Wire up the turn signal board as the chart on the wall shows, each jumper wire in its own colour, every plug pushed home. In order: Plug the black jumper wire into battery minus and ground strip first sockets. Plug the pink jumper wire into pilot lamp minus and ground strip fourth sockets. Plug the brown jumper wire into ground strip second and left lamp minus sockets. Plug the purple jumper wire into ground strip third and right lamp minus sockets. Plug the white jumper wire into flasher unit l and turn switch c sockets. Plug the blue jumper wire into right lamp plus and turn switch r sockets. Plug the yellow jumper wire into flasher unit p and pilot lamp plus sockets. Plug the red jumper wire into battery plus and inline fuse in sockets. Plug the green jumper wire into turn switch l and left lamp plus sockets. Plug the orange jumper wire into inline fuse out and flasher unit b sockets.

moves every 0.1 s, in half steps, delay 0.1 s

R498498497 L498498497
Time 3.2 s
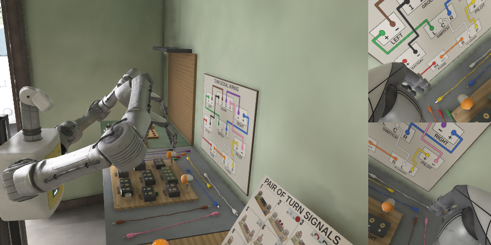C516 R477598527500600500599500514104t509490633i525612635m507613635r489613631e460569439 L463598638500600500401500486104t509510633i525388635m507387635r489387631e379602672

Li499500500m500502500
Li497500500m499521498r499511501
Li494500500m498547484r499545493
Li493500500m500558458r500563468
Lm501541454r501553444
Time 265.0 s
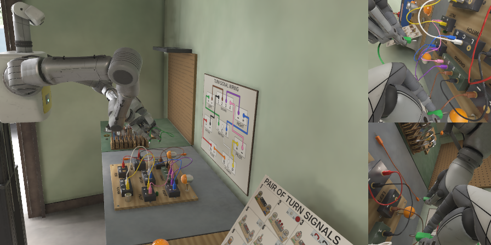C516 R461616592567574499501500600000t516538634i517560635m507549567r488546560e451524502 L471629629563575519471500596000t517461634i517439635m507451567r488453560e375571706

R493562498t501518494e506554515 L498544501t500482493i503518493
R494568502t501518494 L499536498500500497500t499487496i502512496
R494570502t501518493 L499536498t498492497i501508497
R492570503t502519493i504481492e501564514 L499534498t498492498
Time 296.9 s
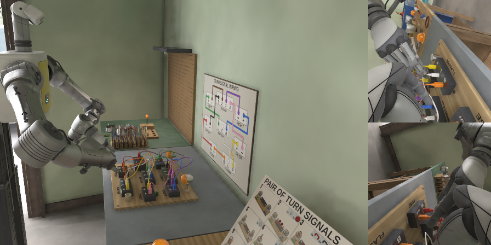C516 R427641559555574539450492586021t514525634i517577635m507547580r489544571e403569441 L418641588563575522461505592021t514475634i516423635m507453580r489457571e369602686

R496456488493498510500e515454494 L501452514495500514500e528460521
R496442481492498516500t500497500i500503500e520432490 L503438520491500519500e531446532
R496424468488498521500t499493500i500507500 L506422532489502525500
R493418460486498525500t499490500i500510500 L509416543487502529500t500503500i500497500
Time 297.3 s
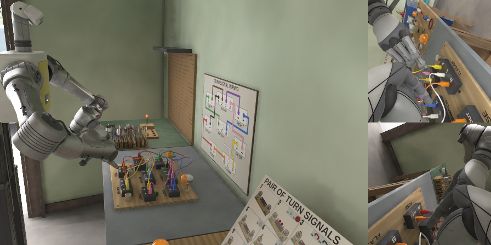C516 R426631555547581535450492586023t514523634i517578635m507547580r489544571e406556438 L419630591554582519461505592021t514475634i516423635m507453580r489457571e375591693

R492426462488498521500t498489500i499511500 L508426544489500525500t499506500i500494500
R492444466490498517500i500508500 L504444539491500522500t499509500i500491500
R492454469491498514500i500504500 L504454536493502518500t498511500i500490500e512398546
R496454468491498514500 L506454538492502516500i500492500e528336549
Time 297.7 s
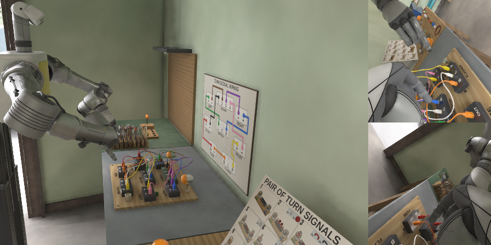C516 R425617547534590528450492586040t512512634i516590635m507547580r489544571e402543434 L420617599539591512461505592032t513482634i516415635m507453580r489457571e378571704

R495452466492498516500 L507454547491500519500t499505500e522306546
R494452465492500516500 L508456551493500520500e498326538
R493462470494500512500 L505464541495500516500e483386527
R494474482495500506500 L502474526495500511500
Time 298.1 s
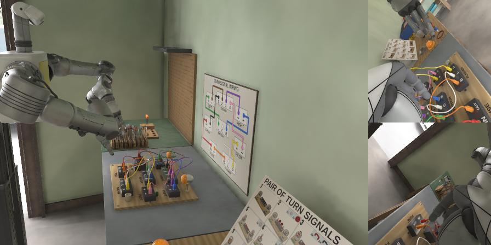C516 R424608539524594523451492587042t512511634i516591635m507547580r489544571e398533432 L422608607528596507461505592042t512489634i516409635m507453580r489457571e379539711

R497488492 L499488513
R499496498498500501500
hold
hold
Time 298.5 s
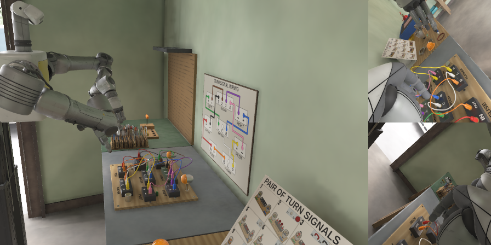C516 R423606537522595521451492587042t512511634i516591635m507547580r489544571e398531432 L422606610524597505461505592042t512489634i516409635m507453580r489457571e377536712

hold
hold
hold
hold
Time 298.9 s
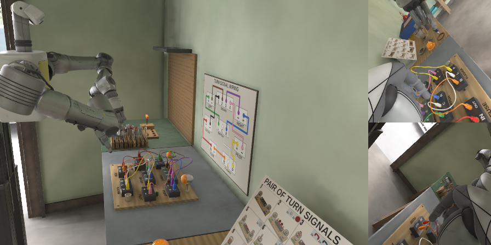C516 R423606537522595521451492587042t512511634i516591635m507547580r489544571e398531432 L422606610524597506461505592042t512489634i516409635m507453580r489457571e378536712

hold
hold
hold
hold
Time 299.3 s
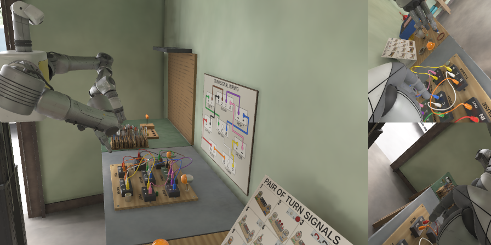C516 R423606537522595521451492587042t512511634i516591635m507547580r489544571e398531432 L422606610524597506461505592042t512489634i516409635m507453580r489457571e378536712

hold
hold
hold
